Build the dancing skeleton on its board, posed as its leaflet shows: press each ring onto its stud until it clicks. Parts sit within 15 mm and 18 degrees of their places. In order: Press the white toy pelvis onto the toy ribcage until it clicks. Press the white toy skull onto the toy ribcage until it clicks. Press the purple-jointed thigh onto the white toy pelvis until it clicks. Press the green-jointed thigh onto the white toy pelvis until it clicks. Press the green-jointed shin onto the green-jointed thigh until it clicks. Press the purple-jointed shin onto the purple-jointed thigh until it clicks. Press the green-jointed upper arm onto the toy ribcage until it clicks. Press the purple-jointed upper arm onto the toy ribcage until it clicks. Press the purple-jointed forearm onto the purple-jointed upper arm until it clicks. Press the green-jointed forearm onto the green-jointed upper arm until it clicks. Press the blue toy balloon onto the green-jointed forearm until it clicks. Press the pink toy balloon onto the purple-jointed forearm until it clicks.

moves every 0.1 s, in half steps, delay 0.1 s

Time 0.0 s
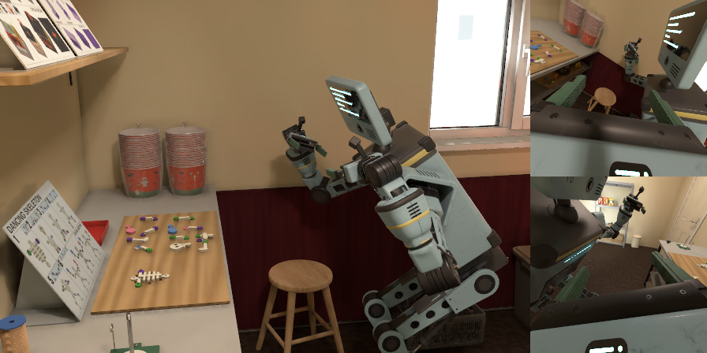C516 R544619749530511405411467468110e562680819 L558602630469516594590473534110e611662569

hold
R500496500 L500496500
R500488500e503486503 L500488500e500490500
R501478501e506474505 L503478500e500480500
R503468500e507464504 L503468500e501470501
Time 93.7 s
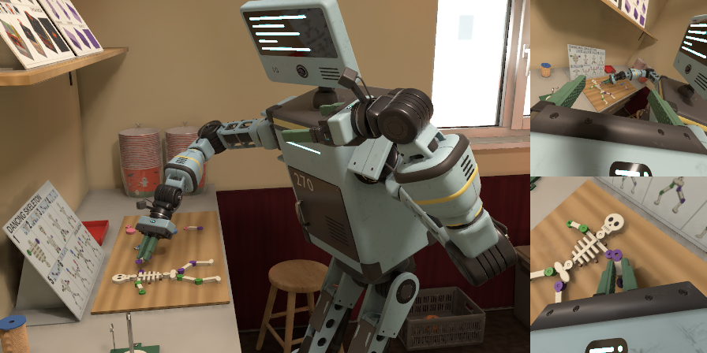C516 R406673620470573439410501544013e454598716 L519548501429516569564473572110e598605474

R512510476
R507510490
R501510499
R500512500
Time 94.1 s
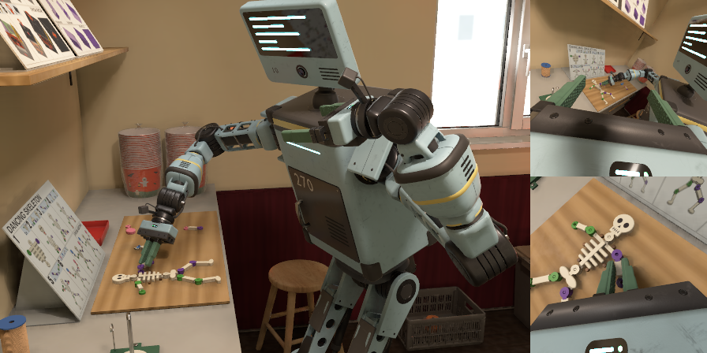C516 R408675616470573439410501544013e452600713 L519548501429516569564473572110e598605474

R500512500
R500512500
R500514500
R500510500
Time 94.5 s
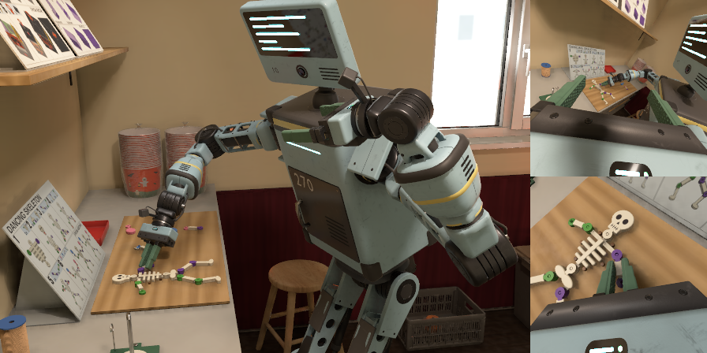C516 R408677615470573438410501544013e452601712 L519548501429516569564473572110e598605474

R500510500503502500509
R500506500503502500500
R501504501500500500500
R501500501
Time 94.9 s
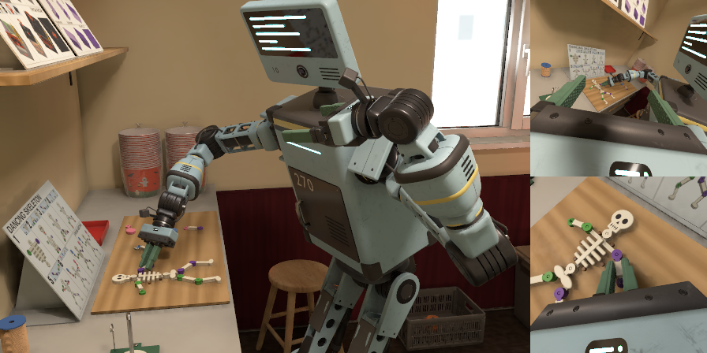C516 R408678615469572438411500545013e452602712 L519548501429516569564473572110e598605474

R501498501
hold
hold
R500498500
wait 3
R500500500
R500502500500500500514
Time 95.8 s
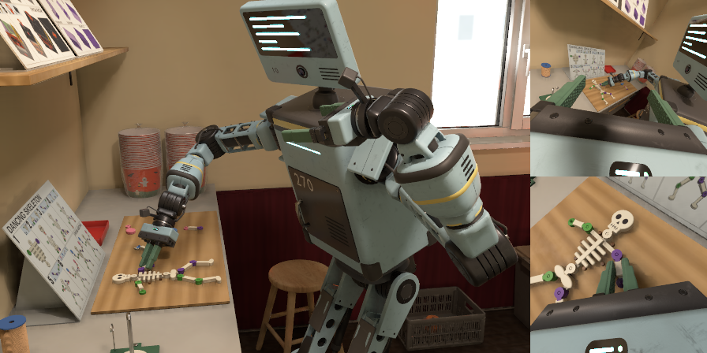C516 R408677616469572438410500544013e452602713 L519548501429516569564473572110e598605474

R500502500500500500512
R500502500
hold
R500498500
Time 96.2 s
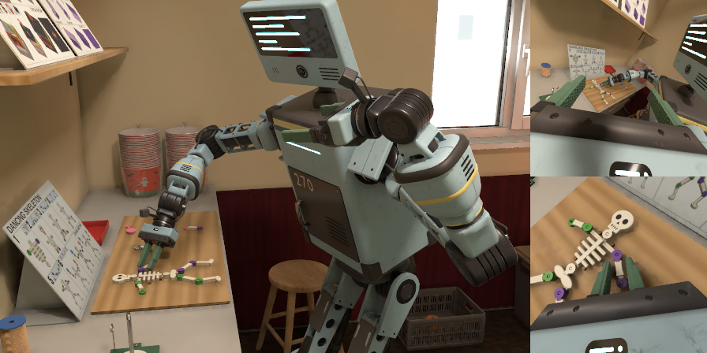C516 R408678616469572438410500544025e452602713 L519548501429516569564473572110e598605474

R500478500
R500458503500502500500
R502456518501512499505
R505468535501522499504
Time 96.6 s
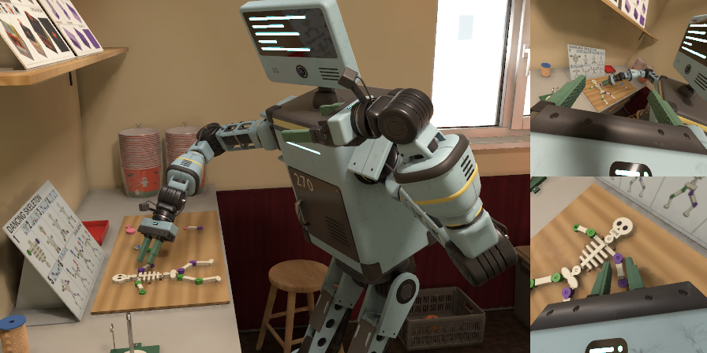C516 R408672616468572439411500546026e453600714 L519548501429516569564473572110e598605474

R504474554501530499500
R505478568503536497500
R508484576503538497500
R511488582503538497504
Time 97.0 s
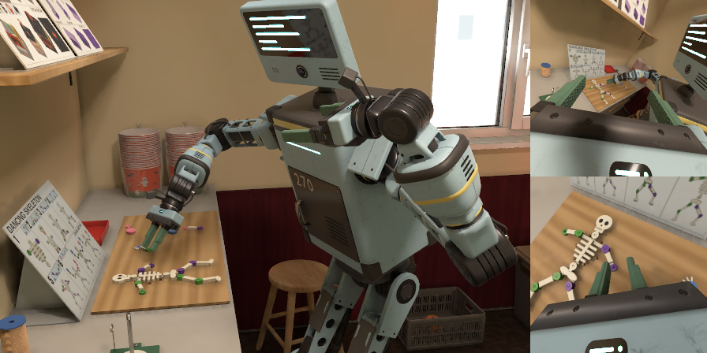C516 R409666629456574449425500566029e460597722 L519548501429516569564473572110e598605474

R515490583503536497500
R518492583503536497500
R521494586503538497500
R526496586503536497500
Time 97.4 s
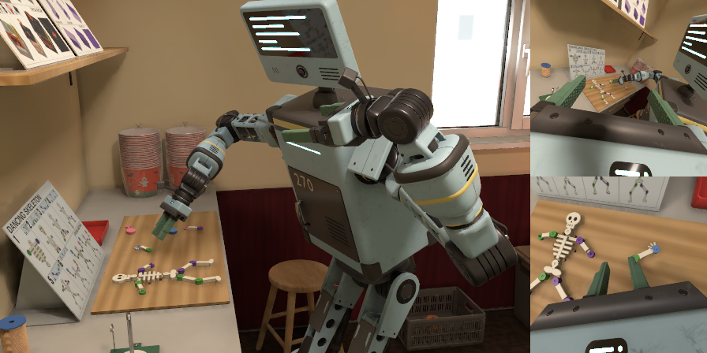C516 R413664648445576465446500584033e469591731 L519548501429516569564473572110e598605474

R532498585501536496500
R535502585501538496500
R539504587501538496500e549472527
R542506584501536496500
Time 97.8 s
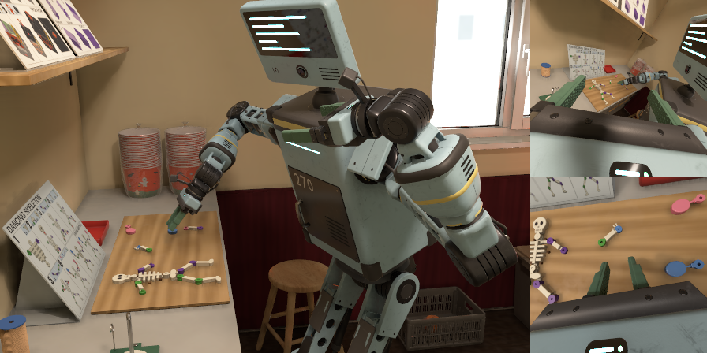C516 R420664667440578482472500596033e479584738 L519548501429516569564473572110e598605474

R539506575501532499500
R537510563503526497500
R533508556501524496500e543496516
R531508557500524497500e559514520
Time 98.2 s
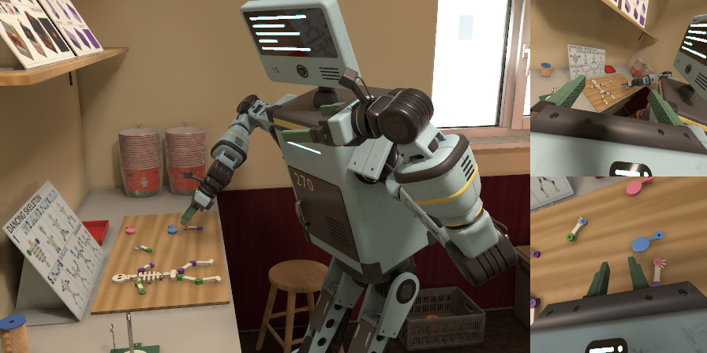C516 R428665682439579497494500600033e488579742 L519548501429516569564473572110e598605474

R534510557500526497500e564524519
R534514554500528497500e568536518
R532522547500526497500e568550512
R528524537500524497500e562558507
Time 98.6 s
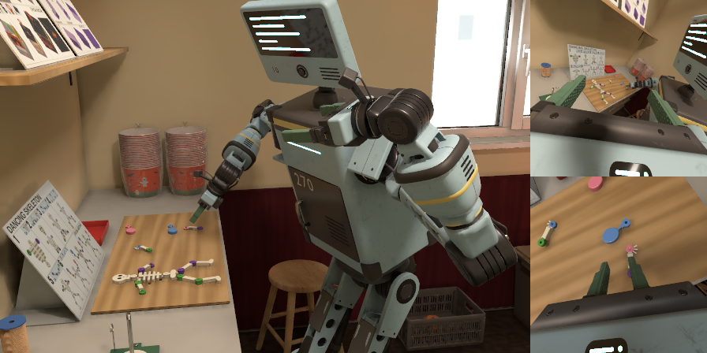C516 R435668694441580509515500599033e502584746 L519548501429516569564473572110e598605474

R516516521500514497500e540542502
R504506507
hold
hold
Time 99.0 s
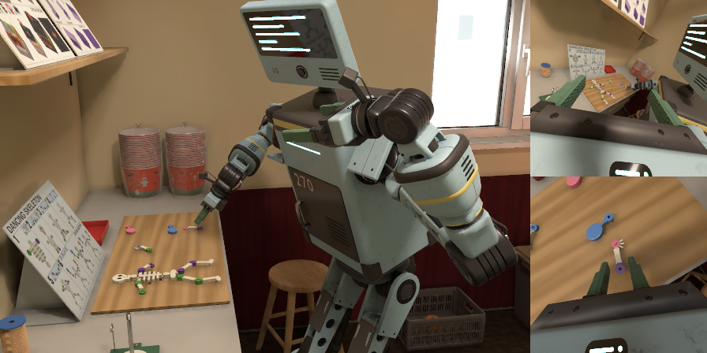C516 R438671698443581514523500597033e511592747 L519548501429516569564473572110e598605474

R482510502
R466522507500502500500
R472526506e479518496
R489526500e508538497 Le500498500
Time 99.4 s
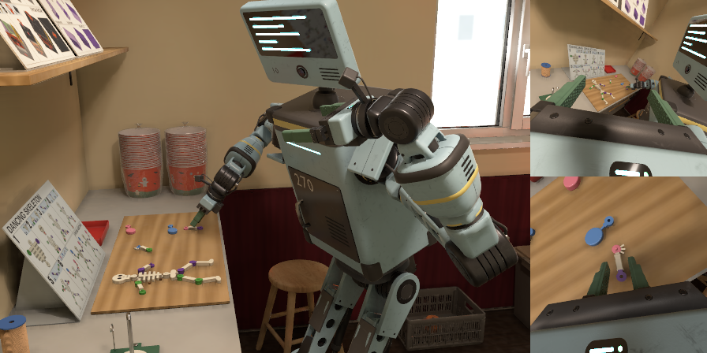C516 R434674699443581514524500597033e507593746 L519548501429516569564473572110e598605474

R499518499e521542498
R501512499e524538495
hold
hold
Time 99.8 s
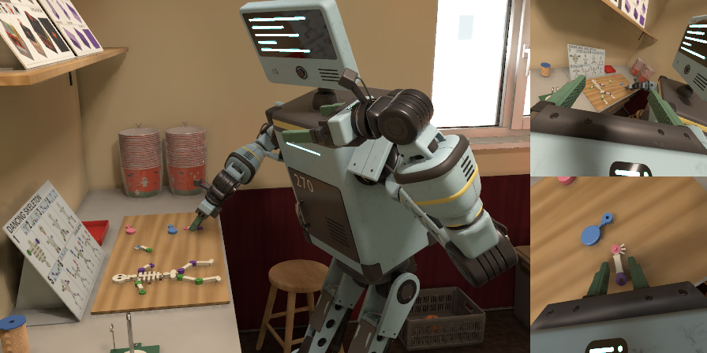C516 R433677699443581514524500597033e510601745 L519548501429516569564473572110e598605474

R501504501
R500500500500500500467
hold
hold
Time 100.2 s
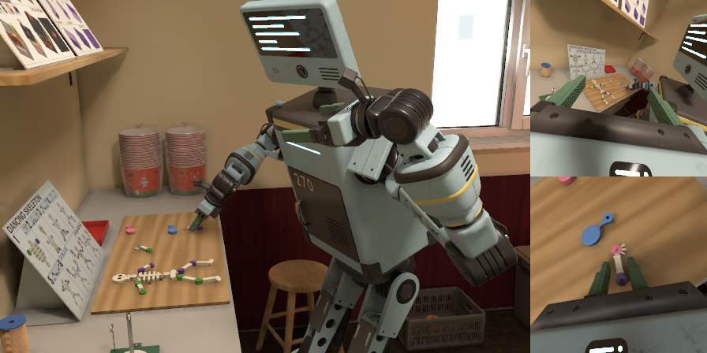C516 R433677699443581514524500597024e510601745 L519548501429516569564473572110e598605474

hold
hold
hold
R500482500
R500464497
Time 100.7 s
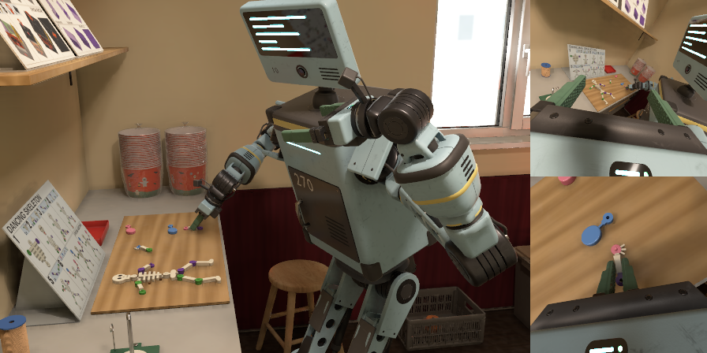C516 R433677699443581514524500597013e510601745 L519548501429516569564473572110e598605474

R497462480500506500500e472482501
R490472458500512500500e418468494
R483482434500516500500e365458477
R479486420500518500500e335452454
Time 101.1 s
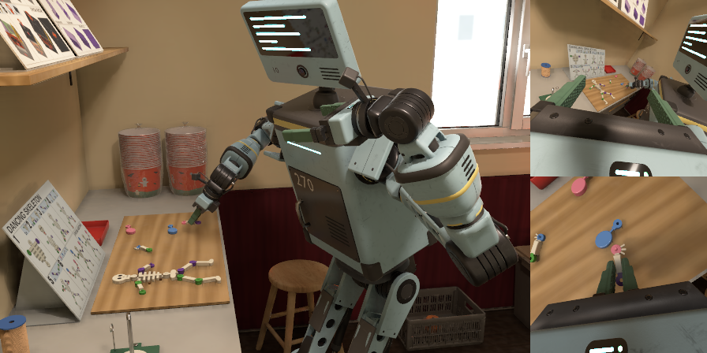C516 R432670693444581517529500596013e503597745 L519548501429516569564473572110e598605474

R478490413500518500500
R479494409500518500500e346472410
R478496404500520500500e364492399
R480502399501520499500e385514394
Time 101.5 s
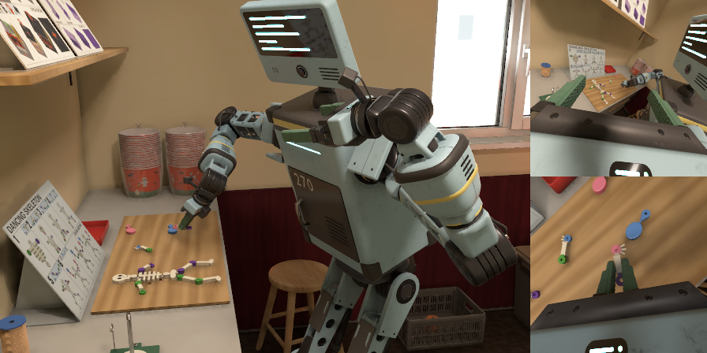C516 R427668674446581525542500591013e468588731 L519548501429516569564473572110e598605474

R479504397500518500500e403518387
R479506397500518500500e418512383
R479508403500518500500
R481510410500518500500
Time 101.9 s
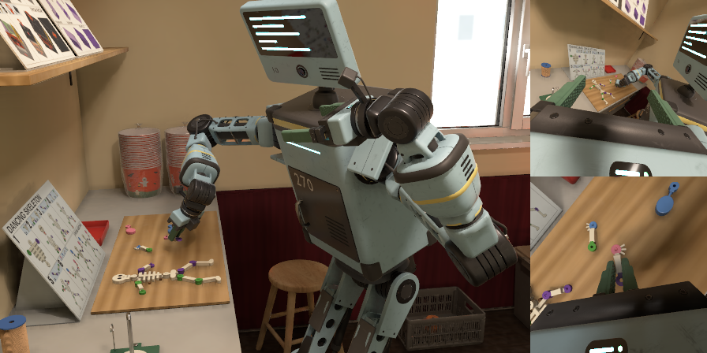C516 R423669651451581533555499584013e446591706 L519548501429516569564473572110e598605474

R484516427500518500500
R487522444500516500500
R493516466
R497506486499502501500
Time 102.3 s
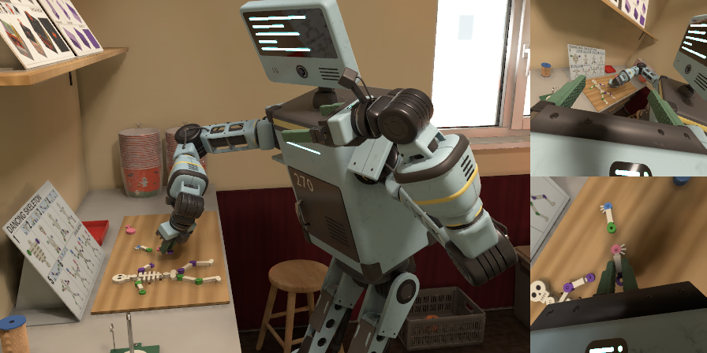C516 R419673636456580539565499576013e438596686 L519548501429516569564473572110e598605474

hold
hold
hold
hold
R483500489
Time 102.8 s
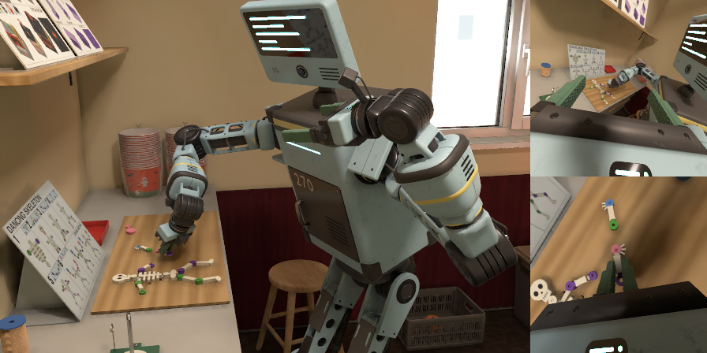C516 R419673636455580539565500576013e438596684 L519548501429516569564473572110e598605474

R465500478
R458502474e494494472
R458502474
R461504474
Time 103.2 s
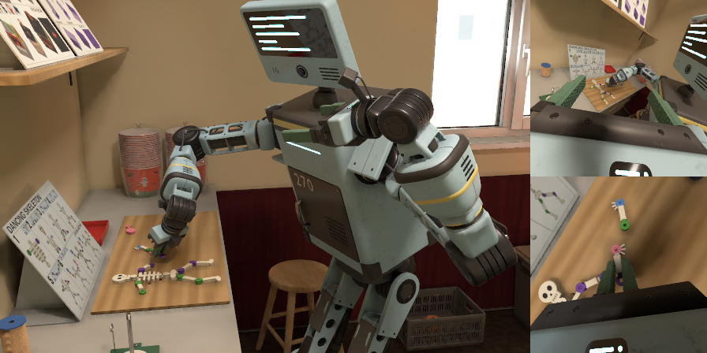C516 R413673632455580539565499576013e437596681 L519548501429516569564473572110e598605474

R468508478
R480510486
R493510496
R500510500
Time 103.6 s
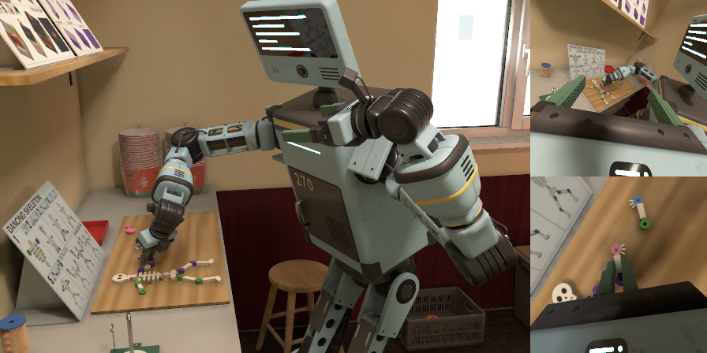C516 R406675627455581539565499576013e436597676 L519548501429516569564473572110e598605474

R501512501
R500514500
R499514501
hold
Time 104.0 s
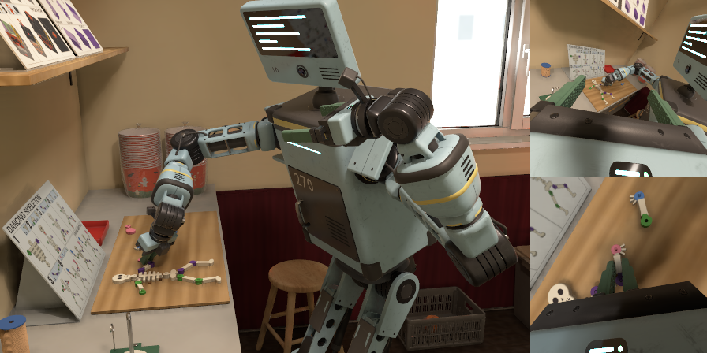C516 R406677628455580539565500576013e436598675 L519548501429516569564473572110e598605474

R499508501500500500509
R499506501
R500502500499500499500
R500498500
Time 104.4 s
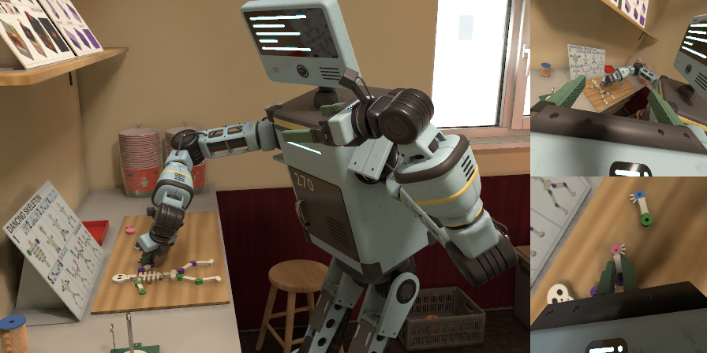C516 R406678627455580539565500576014e436599675 L519548501429516569564473572110e598605474

hold
R500496500
hold
hold
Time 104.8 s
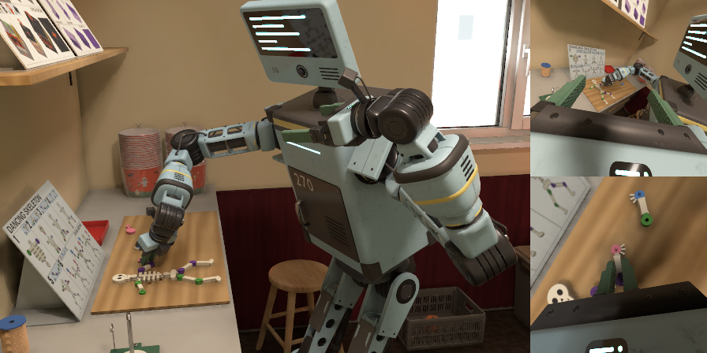C516 R406677628456581538565500576013e436598676 L519548501429516569564473572110e598605474

hold
R500502500
R500502500499500499515
R500502500500500500512
hold
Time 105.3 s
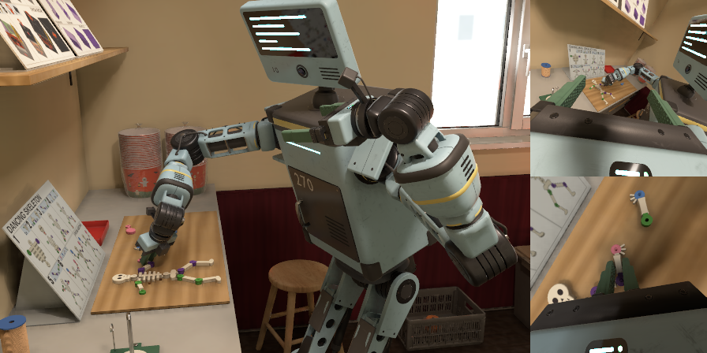C516 R406677627456581538565500576022e436598676 L519548501429516569564473572110e598605474

hold
R500498500
R500480500
R500460503
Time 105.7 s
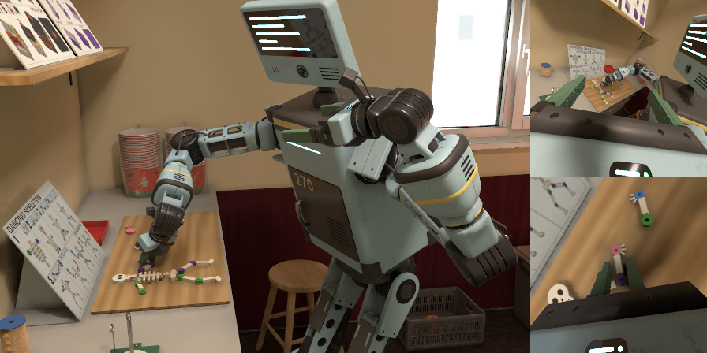C516 R406677628456581538565500576025e436598676 L519548501429516569564473572110e598605474

R496454524503500503506
R494458550506500505505e504470540
R489472575509500508500e509474555
R487490589510500510500e516488565
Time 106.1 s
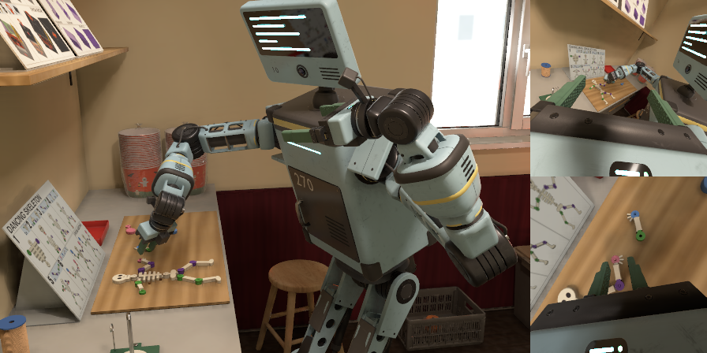C516 R406668633454579540565500576031e437593682 L519548501429516569564473572110e598605474

R488512582509500511500e517502552
R492526561507500510500
R495522534
R499508510501500501506
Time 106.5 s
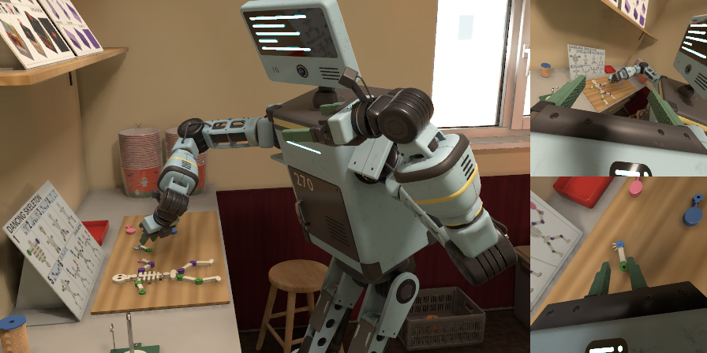C516 R403670650448573545565500576030e440592693 L519548501429516569564473572110e598605474

hold
hold
R500500500500500500497
hold
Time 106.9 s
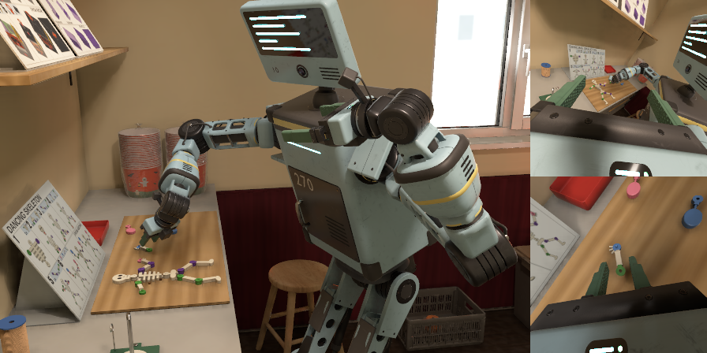C516 R403671651447572545565500576036e440593693 L519548501429516569564473572110e598605474

hold
R486510512
R472520521
R478526518
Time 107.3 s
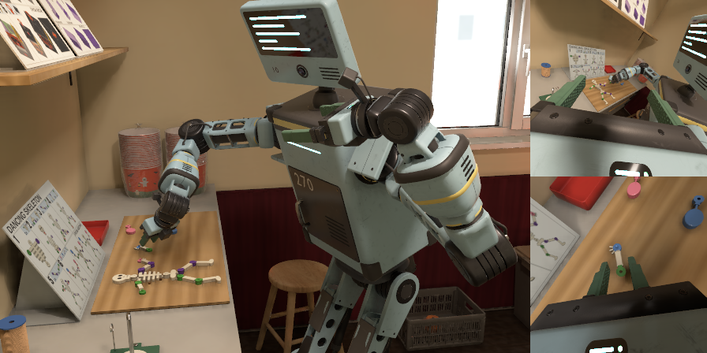C516 R402671652447572545565500576033e440593694 L519548501429516569564473572110e598605474

R490524507
R499518501
R500512500
hold
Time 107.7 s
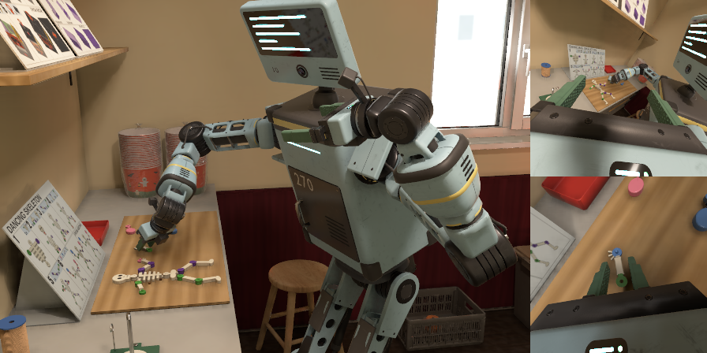C516 R399676654448572545565500576033e441595694 L519548501429516569564473572110e598605474

hold
R500500500500502500467
hold
hold
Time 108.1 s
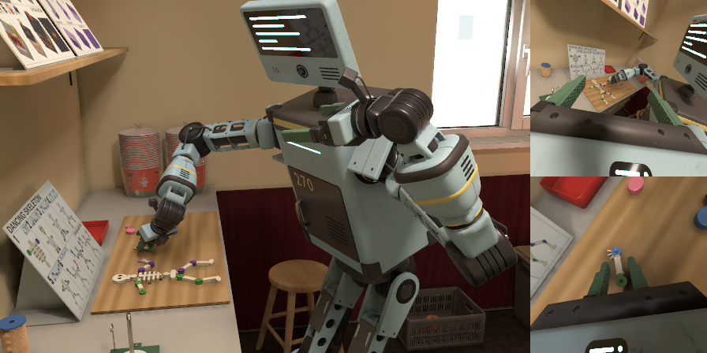C516 R399677654448572545566500576025e441596693 L519548501429516569564473572110e598605474

hold
hold
hold
R500480500
R500462497500498500500
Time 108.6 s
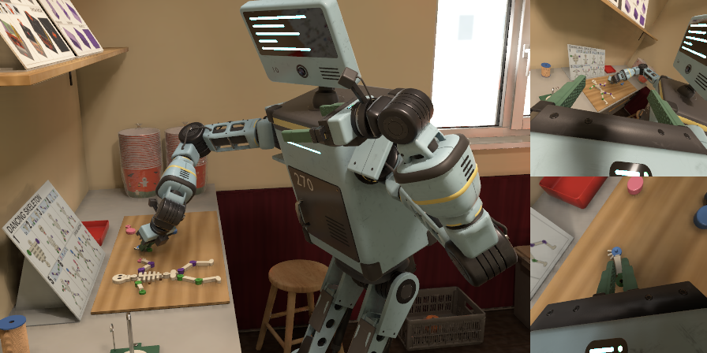C516 R399677654448572545566500575013e441596693 L519548501429516569564473572110e598605474

R504464479500488500500
R507476455501478501500e493484487
R509482432501470501500e488488472
R512488418501466499500e488494466
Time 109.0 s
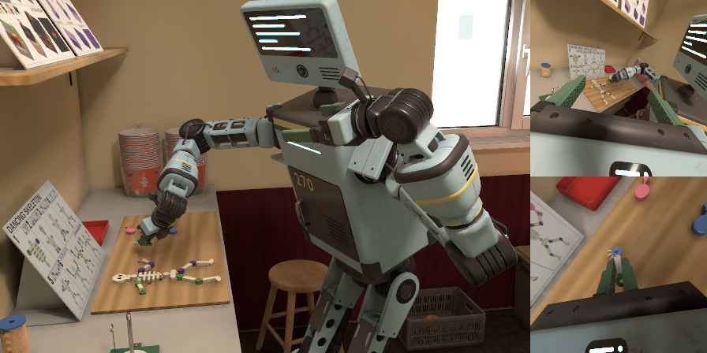C516 R400670650444572541559500581013e440592694 L519548501429516569564473572110e598605474

R514492409500464500500e486498459
R516494402499462501500e486498451
R516494399500464500500e486500448
R517494398500464500500e489500445
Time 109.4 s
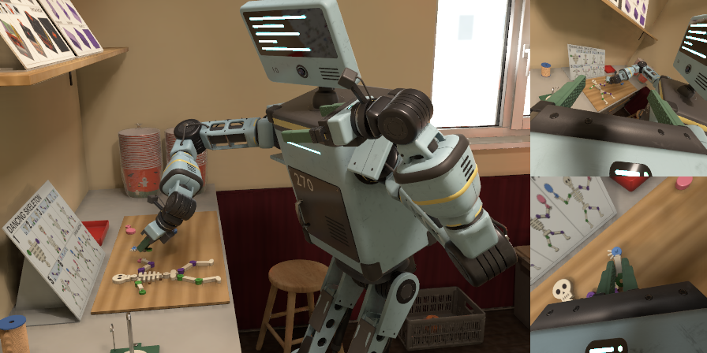C516 R403668630435572525535500594013e437592685 L519548501429516569564473572110e598605474

R518500399500464500500e490502447
R517500400499464501500e493500444
R517504400500464500500e494502445
R517504398500462500500e497502445
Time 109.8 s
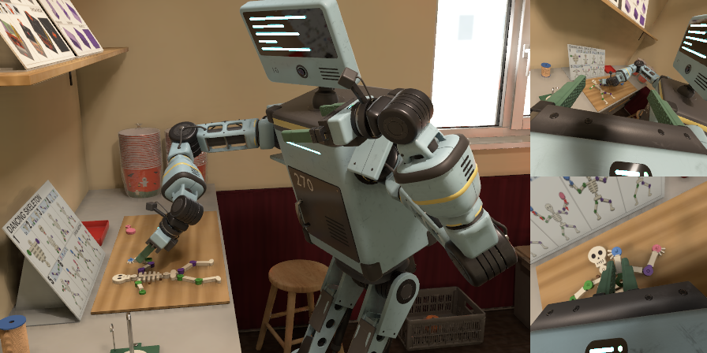C516 R407668608430571506509500600013e435592672 L519548501429516569564473572110e598605474

R517508398499462499500e500504445
R518508399497464500500e501504446
R517510406499464501500
R516512416500464500500
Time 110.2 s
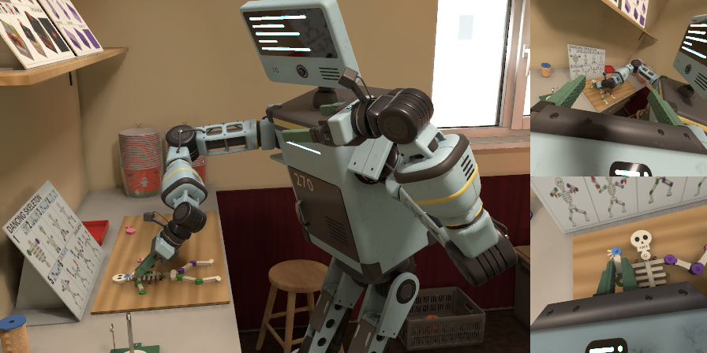C516 R410669586431571487481500598013e435592659 L519548501429516569564473572110e598605474

R512514429500466500500
R510518446500472500500
R506512470499484501500e502502486
hold
